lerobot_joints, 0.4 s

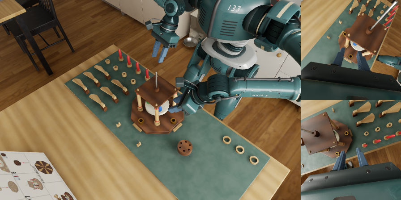R joints 124 31 -107 131 -90 78 -75, 371 -94 200, 39 -5 -92, -13 -99 0, 34. L joints 103 52 -104 106 111 -48 -23, 493 114 176, 21 -59 -78, -94 -35 1, 37. Torso joints 399. Base. Camera 864 421 833, -39 -46 -79, -72 69 -5
{"right_j1.pos": 123.5, "right_j2.pos": 31.1, "right_j3.pos": -107.2, "right_j4.pos": 131.0, "right_j5.pos": -90.2, "right_j6.pos": 78.4, "right_j7.pos": -74.7, "right_grip.pos": 31, "left_j1.pos": 103.3, "left_j2.pos": 51.9, "left_j3.pos": -104.2, "left_j4.pos": 105.9, "left_j5.pos": 111.4, "left_j6.pos": -48.0, "left_j7.pos": -23.0, "left_grip.pos": 34, "t1.pos": 398.8, "forward.pos": 0.0, "left.pos": 0.0, "turn_left.pos": 0.0}

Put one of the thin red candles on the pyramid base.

{"right_j1.pos": 118.8, "right_j2.pos": 35.1, "right_j3.pos": -111.0, "right_j4.pos": 127.2, "right_j5.pos": -86.5, "right_j6.pos": 78.3, "right_j7.pos": -69.3, "right_grip.pos": 31, "left_j1.pos": 93.3, "left_j2.pos": 55.6, "left_j3.pos": -104.0, "left_j4.pos": 95.6, "left_j5.pos": 116.6, "left_j6.pos": -47.2, "left_j7.pos": -42.0, "left_grip.pos": 78, "t1.pos": 398.9, "forward.pos": 0.0, "left.pos": 0.0, "turn_left.pos": 0.0}
